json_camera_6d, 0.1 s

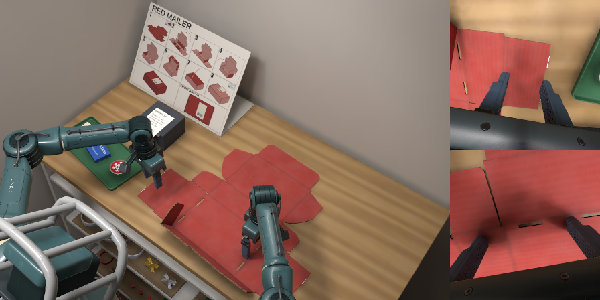R 95 255 1547, -2 64 77, -62 60 -51, 110. L -212 85 1611, 7 67 74, -66 -53 53, 44. Base. Camera 2141, 1 -64 -76
{"right": {"position": [0.095, 0.255, 1.547], "rotation": [0.787, 0.480, -0.388, -0.617, 0.596, -0.514], "gripper": 0.110}, "left": {"position": [-0.212, 0.085, 1.611], "rotation": [-0.751, 0.524, -0.402, -0.657, -0.531, 0.535], "gripper": 0.044}, "base": [0.000, 0.000, 0.000]}

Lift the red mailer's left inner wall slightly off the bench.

{"right": {"position": [0.094, 0.261, 1.554], "rotation": [0.786, 0.482, -0.387, -0.618, 0.590, -0.519], "gripper": 0.110}, "left": {"position": [-0.217, 0.089, 1.640], "rotation": [-0.665, 0.572, -0.481, -0.745, -0.452, 0.491], "gripper": 0.044}, "base": [0.000, 0.000, 0.000]}
